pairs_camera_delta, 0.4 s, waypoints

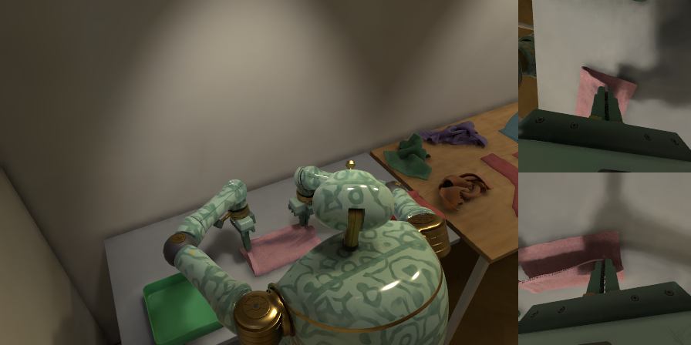R 161 179 1442, 0 77 64, 89 -29 34, 4. L -41 250 1375, 19 89 41, -42 -30 86, 3. Base. Camera 1152, -6 -76 -64

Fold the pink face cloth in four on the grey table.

R: position x=-6 y=+13 z=+32 rotation rx=-2.0 ry=+1.0 rz=-0.9 grip=-3 | L: position x=-7 y=+14 z=+33 rotation rx=-6.6 ry=+2.3 rz=-2.0 grip=-3 | base forward=+0 left=+0 turn_left=+0.0
